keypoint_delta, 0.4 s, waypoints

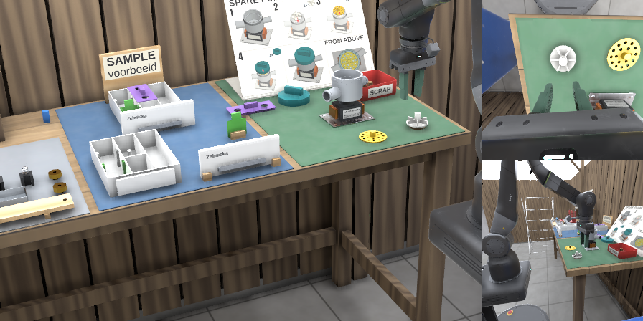R 404 769 1921, 0 100 0, -90 0 -45, 34. Base. Camera 850, -2 44 90, 100 5 0

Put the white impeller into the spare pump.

R511511471500500500501500498 B500500500
